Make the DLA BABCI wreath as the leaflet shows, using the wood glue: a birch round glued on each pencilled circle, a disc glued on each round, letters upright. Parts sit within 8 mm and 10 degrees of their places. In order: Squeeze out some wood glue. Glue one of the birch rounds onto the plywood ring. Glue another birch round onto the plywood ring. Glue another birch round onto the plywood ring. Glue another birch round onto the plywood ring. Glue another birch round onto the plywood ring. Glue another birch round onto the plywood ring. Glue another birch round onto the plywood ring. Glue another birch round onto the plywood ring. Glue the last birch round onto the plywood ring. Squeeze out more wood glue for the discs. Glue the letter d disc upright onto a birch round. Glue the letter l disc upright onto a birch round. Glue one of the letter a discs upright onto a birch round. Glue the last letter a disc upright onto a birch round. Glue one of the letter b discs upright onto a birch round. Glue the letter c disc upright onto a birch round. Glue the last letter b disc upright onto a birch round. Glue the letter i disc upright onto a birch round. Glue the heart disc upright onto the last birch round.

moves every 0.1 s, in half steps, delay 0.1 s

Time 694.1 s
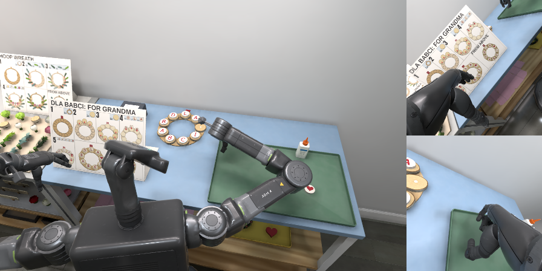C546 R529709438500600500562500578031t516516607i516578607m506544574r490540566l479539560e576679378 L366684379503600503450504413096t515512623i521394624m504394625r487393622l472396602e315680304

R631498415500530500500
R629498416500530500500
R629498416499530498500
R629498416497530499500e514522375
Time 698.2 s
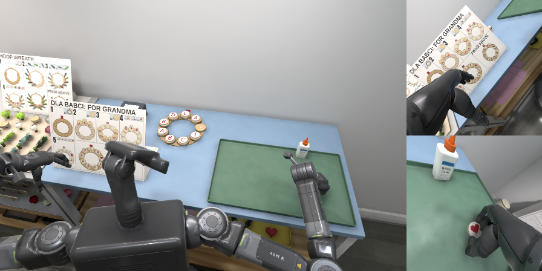C546 R604721392500600500590500543022t517521606i517571607m506544570r490540562l479539557e581692304 L366684379503600504450504413096t515512623i521394624m504394625r487393622l472396602e315681305

Ri501493498m500500497r500500497l500500498
Rt500506498m500500497r500500497l500500498
R500492500
R500478500m500500497r500501498l500501498
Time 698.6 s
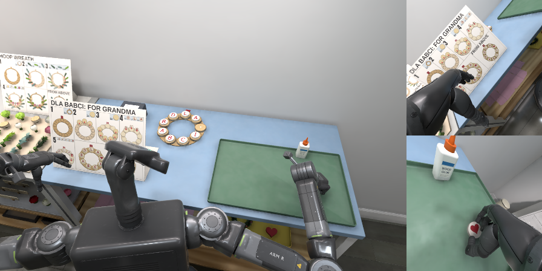C546 R604721392500600500590500543022t517521607i517571607m506544567r490540559l479539554e581692304 L366684379503600504450504413096t515512623i521394624m504394625r487393622l472396602e315681305

R492458505
R477442517500498500500e514496534
R451446538m500501498r499501499l500501499
R423464565500496500500
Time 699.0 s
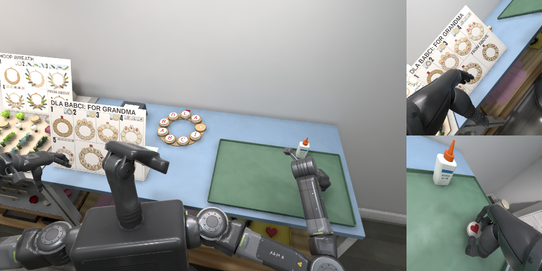C546 R603714392500600500590500543022t517521607i517571607m506544564r490541557l479540552e583691307 L366684379503600504450504413096t515512623i521394624m504394625r487393622l472396602e315681305

R399488583500494500500
R386496593500492500500r500501499l500501499
R382498594500494500500
R382498594500494500500
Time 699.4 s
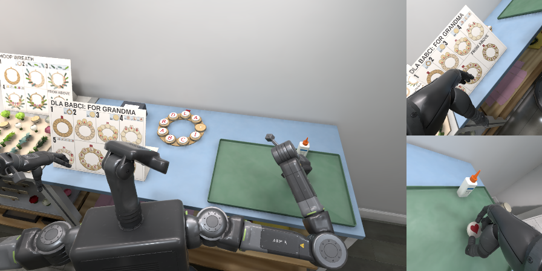C546 R582710409500600500588500547022t517521607i517571607m506545562r490542556l478542551e588686330 L366684379502600503450504413096t515512623i521394624m504394625r487393622l472396602e315680305

R383500593500494500500
R386498593500494500500
R386498593500494500500
R385498592501494502500
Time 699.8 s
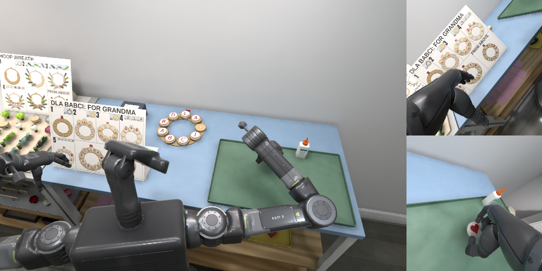C546 R562710424500600500587500550022t517521607i517571607m506545562r490542556l478542551e587683351 L366684379502600503450504413096t515512623i521394624m504394625r487393622l472396602e315680305

R384498590501494502500e445482634
R384498590500494500500e435476626
R385496592500492500500e426464615
R383498593500492500500e415448606 Le499504503
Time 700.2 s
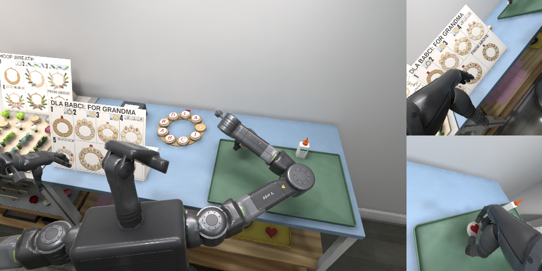C546 R540710442500600500585500553022t517521607i517571607m506545562r490542556l478542551e576680378 L366684379502600503450504413096t515512623i521394624m504394625r487393622l472396602e315680305

R385498592501494502500e408432591
R387498590503496501500e396440587
R390498588503496501500e394464579
R396502582e392488573
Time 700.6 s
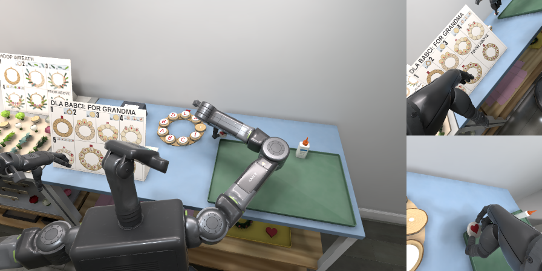C546 R514710462500600499583500556022t517521607i517571607m506545562r490542556l478542551e552667401 L366684379502600503450504413096t515512623i521394624m504394625r487393622l472396602e315681305

R408506572e402496558
R426506559
R445504544
R463502531
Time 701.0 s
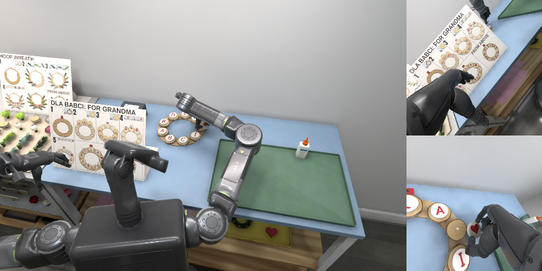C546 R498711475500600499582500557022t517521607i517571607m506545562r490542556l478542551e538666409 L366684379503600503450504413096t515512623i521394624m504394625r487393622l472396602e315681305

R480500517
R493500507
hold
hold
